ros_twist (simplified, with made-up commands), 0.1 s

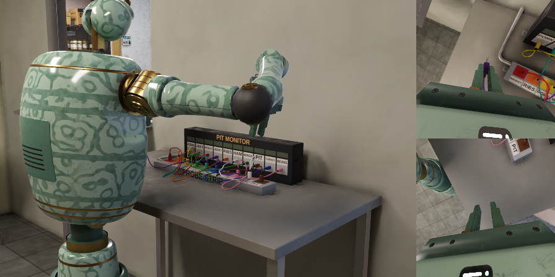R 371 -364 1083, 6 29 -96, 98 -20 0, 23. L 562 404 1017, 36 36 -86, 24 -93 -29, 11. Base. Camera -723 -1220 1311, 71 68 -18, 70 -72 0

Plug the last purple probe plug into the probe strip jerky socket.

right_twist: {linear: {x: 0.000, y: 0.000, z: 0.000}, angular: {x: 0.00, y: 0.00, z: 0.00}}
right_gripper: {position: 0.023}
left_twist: {linear: {x: -0.012, y: -0.108, z: 0.034}, angular: {x: 0.23, y: 0.20, z: -0.59}}
left_gripper: {position: 0.000}
cmd_vel: {linear: {x: 0.000, y: 0.000}, angular: {z: 0.00}}
